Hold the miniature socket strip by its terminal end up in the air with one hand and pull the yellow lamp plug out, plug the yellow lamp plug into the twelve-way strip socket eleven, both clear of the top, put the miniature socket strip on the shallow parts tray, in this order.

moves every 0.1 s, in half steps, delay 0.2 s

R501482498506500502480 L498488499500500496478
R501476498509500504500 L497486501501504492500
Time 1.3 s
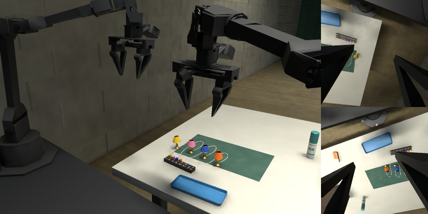C520 R525553391501600499423501564066 L478543437499600500423499564066

R503468497512500507500 L497486503501512487500
R504466500517502511500 L502494505500520483500
R505464504520502515500 L507502505502530479500
R507466509523502518500 L513510505501536477500
R507474514525502519500 L517520505501542477500
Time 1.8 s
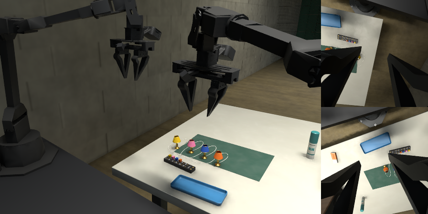C520 R525554392498600502423497564046 L480545437502600500430501571044

R508478518526504521500 L519524506502544475500
R506480522528504522500 L521526506502546475500
R506482524529504525500 L524532505501546477500
R505482526531504525500 L526542506502546479500
R505482526531506525500 L527550507501546481500
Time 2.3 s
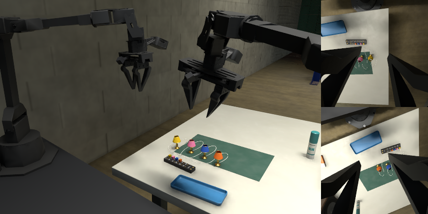C520 R526556396486598513426481565046 L485555438513599498456507589044

R505482526531506525500 L532558506500546483500
R506482528531506525500 L532562506500546485500
R506480528531506525500 L535564505500546485500
R508480529532506523500 L533562505500546485500
R508480527532506523500 L533558505500544483500
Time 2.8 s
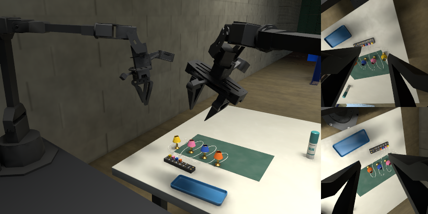C520 R526560403472592528433460563046 L491567439522597493488509599044

R508478527532506523500 L530556506500544483500
R507480526531506525500 L530554506500544483500
R505480526529506525500 L528556505500546483500
R504480523528506522500 L528558505500546483500
R506488524522506520500 L528560505500544483500
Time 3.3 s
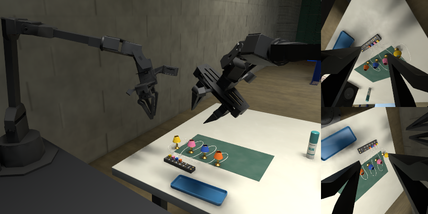C520 R527564408460582542442442557046 L496578440529595486522508597044

R506498524519506516500 L526560504500542483500
R506506524516506515500 L526560504500540485500
R504514521512506513500 L524560505499536487500
R505516519510504513500 L521558506498530488500
R504514517509504510500 L519556507498524488500
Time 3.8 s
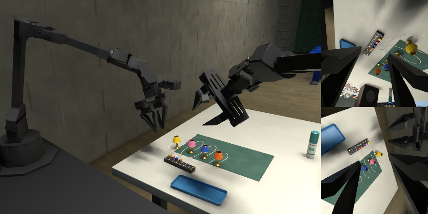C520 R527566413453572551450431552046 L501590441533592477552503585044

R506506513507504509500 L515546506499518491500
R504502510508504507500 L511536504500514494500
R503498508 L507524503500508496500
hold
R503496503
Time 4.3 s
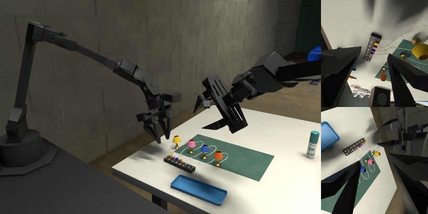C520 R528569415450567555455426550046 L504599441533590472564500577044

hold
hold
L503508497501502496500
L504524489504504495500
L507540481507508492500
L510548474507508492500
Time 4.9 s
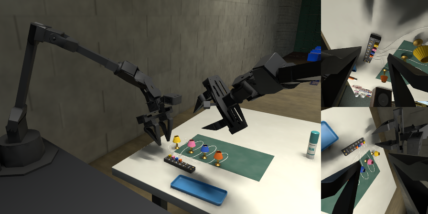C520 R527569415450567555455426550046 L504601441534590472565500576044

L512548477507506494500
L511544483504504495500
L511536489
L509526493
L509516495
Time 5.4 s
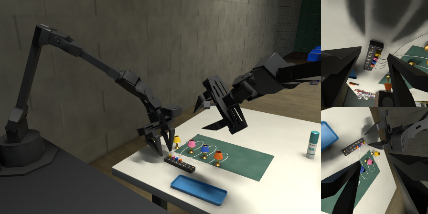C520 R527569415450567555455426550046 L505610438536590474568494573044

hold
hold
hold
hold
hold
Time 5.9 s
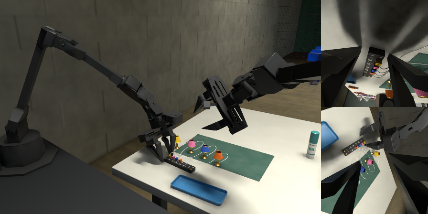C520 R528569415450567555455426550046 L506613437535590474568494573044

hold
L506494500501500496460
L506494500501500496460
L506494500501500496468
hold
L505490498
R501500503505500504500 L506462500500500494500
R500508504508502507500 L508430501498502488500
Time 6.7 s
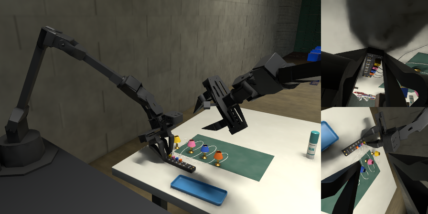C520 R528569415450567555455426550046 L506613437536590475568494573024

R500520504513502512500 L504412500490506481500
R500530506517502516500 L503402497481510471500
R500538506520502519500 L503410497474512464500
R501542507522504522500 L503424497470512462500
R502540505521504523500 L503448497470510468500
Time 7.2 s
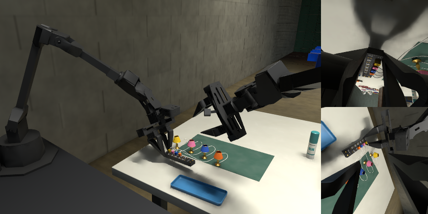C520 R527573416445559559459419542046 L506606436541584466572493569024

R500536504518504525500 L503470497469508475500
R500530504515504521500 L503478497476506480500
R501524503513504520500 L503486497481504484500
R501518503511504515500 L501494498487502490500
R503512503510504513500 L501494498
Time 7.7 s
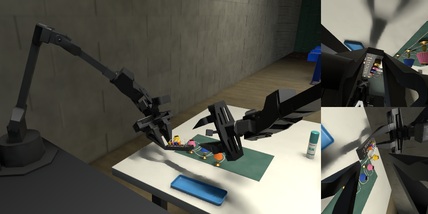C520 R526581416439543566470410531046 L506602436551570449576492565024

R502506501
hold
hold
hold
R492502510501498503500 L504486500499500497500
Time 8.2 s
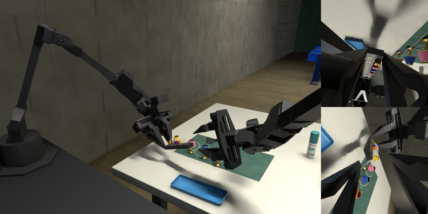C520 R526583417438538569475407528046 L506602436552567447576493565024

R482508519499496504500 L506478500500500494500
R475514531499496504500
R470514537499496504500 L508476501
R472510538
R474508537501500503500
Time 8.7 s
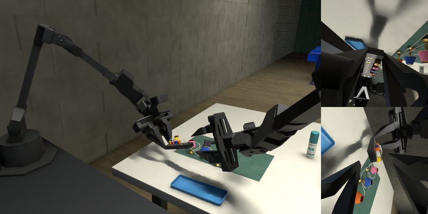C520 R524587419437539567476408531046 L506602436552567447576493565024

R478500532
R481496527
hold
hold
hold
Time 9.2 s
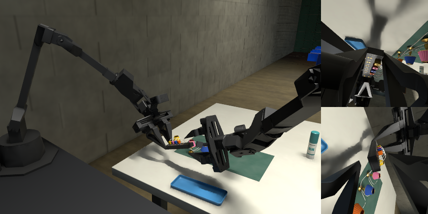C520 R520591424436539566476408532046 L506601436552567447576493565024

hold
R497474507506500502460
R498468506506500502460
R498466506507500503463
hold
hold
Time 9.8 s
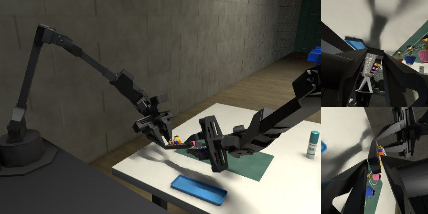C520 R520591424436539566477408532011 L506602436552567447576493565024

hold
R499466504506500502500
hold
hold
L506478500500500494512
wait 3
R498466506 L506476502500498496500
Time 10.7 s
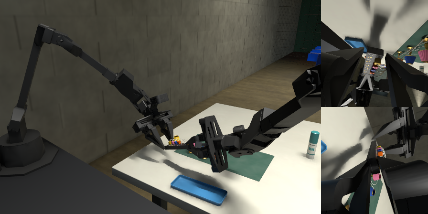C520 R520591424436539566477408532011 L506601436552567447576492565036

L501460509500492496500
L494444515499484497500
L490430520496474499500
L491422518494466500500
L492430514492460503500
L496440511491456507500
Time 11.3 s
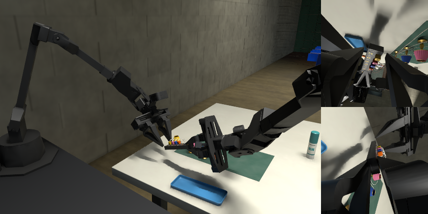C520 R520591424436539566477408532011 L504598437555567451568498573036

L498446506489454506500
L501450503489454506500
L502452501489454506500
L504454500489454506500
L503454499491454507500
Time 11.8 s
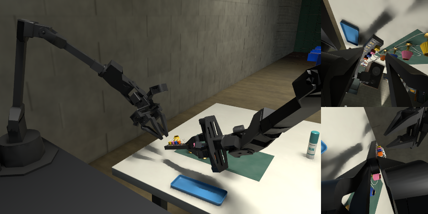C520 R520591424436539566477408532011 L503593439561570463541511590036

L505454498491454507500
L507452499490454504500
L512448498490456503500
L511450500490456503500
L510450497490456503500
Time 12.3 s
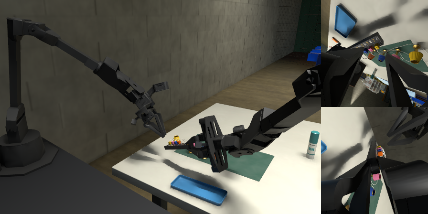C520 R520591424436539566477408532011 L503591439563574477508523597036

L510450497490456504500
L511450494490458504500
L510454496491458505500
L510462496491460507500
L509472495492460510500
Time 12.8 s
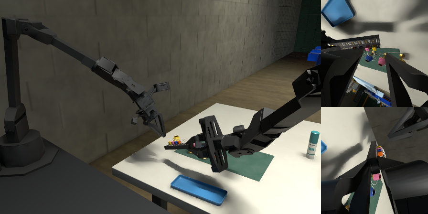C520 R520591424436539566477408532011 L503591438559580490473532591036

L508482497493462512500
L508488497494466510500
L507490499494472509500
L507492499495478507500
L505488498499484504500
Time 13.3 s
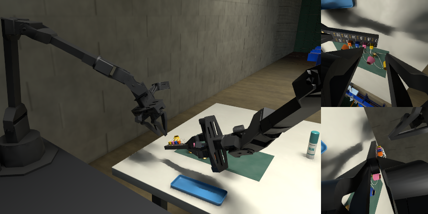C520 R520591424436539566477408532011 L503590438552585499447534578036

L507488499499490502500
hold
hold
hold
L513500499499502493477
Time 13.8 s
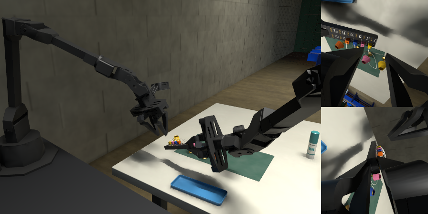C520 R520591424436539566477408532011 L503590438550587502440533573036

L520508499496502488500
L524516499498502484500
L525522502497500486500
L526516500498500488500
L524508499499500491500
L520502499
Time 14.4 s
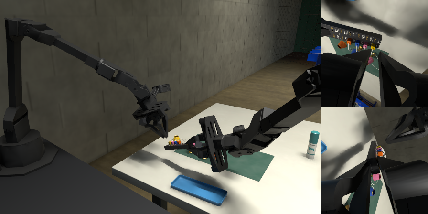C520 R520591424436539566477408532011 L506593437555583501443537573013

hold
hold
hold
L514490497
L516492498500502494500
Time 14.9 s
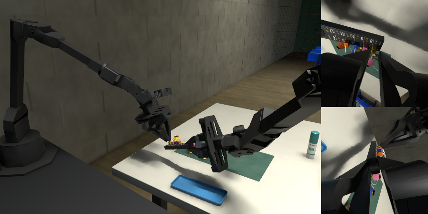C520 R520591424436539566477408532011 L507595437556583500443538573013

L517494496
L517494496
L516494498
L516492498
hold
hold
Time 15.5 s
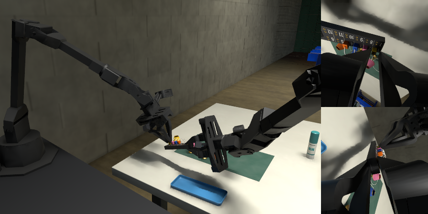C520 R520591424436539566477408532011 L508596437557582500444538573013

hold
L509480499500500494487
L506474500
L506472500
hold
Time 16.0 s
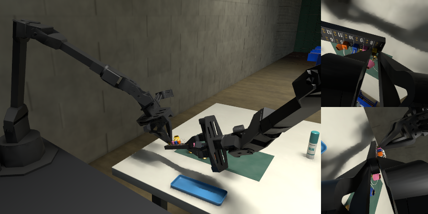C520 R520591424436539566477408532011 L509596437557582500444539573006

L506472502500500494500
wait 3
L506478500506500500500
L506478500512500507500
L507452505514500503500
L507426509509500495500
R502468505 L503422514503500488500
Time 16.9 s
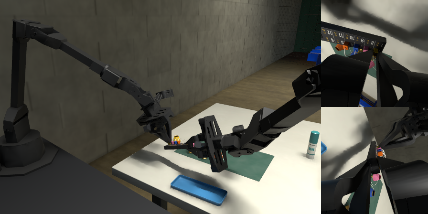C520 R520591424436539566477408532011 L508596437554584503442535574006

L498422514496500483500
L499432513
hold
hold
hold
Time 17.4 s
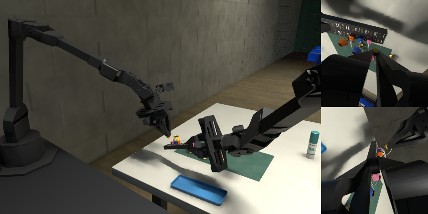C520 R520591424436539566477408532011 L507590438555584503443535575006

L520468497497500492500
L535470493493500495500
L552464478
L556466462
L547466448
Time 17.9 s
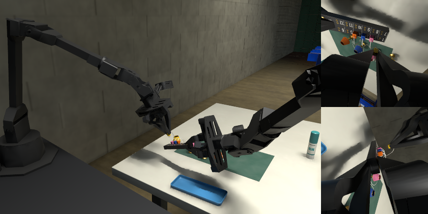C520 R520591424436539566477408532011 L510588438556583501443537574006

L534466442
L511460451499502493500
L492458460500502489500
L490482472500500494500
L491502479501500496500
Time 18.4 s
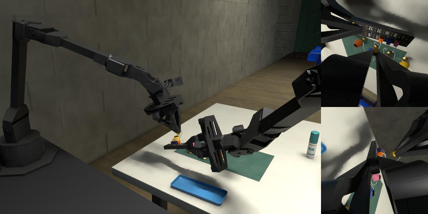C520 R520591424436539566477408532011 L515585429555583500443538573006

L499502487
L501498492500502496500
hold
hold
L509496493
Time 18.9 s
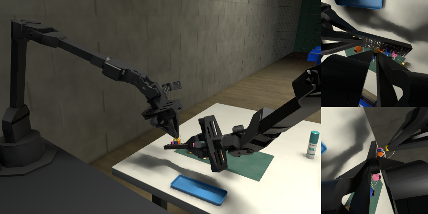C520 R520591424436539566477408532011 L514587426555583501443538573006

L513496488498502495500
L516496487
hold
hold
hold
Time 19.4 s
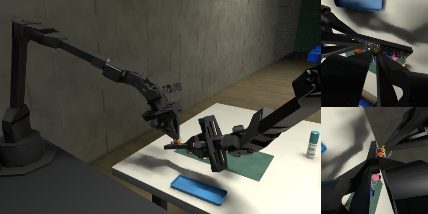C520 R520591424436539566477408532011 L514588425555583500443538573006

L513488494
hold
L513488494
hold
hold
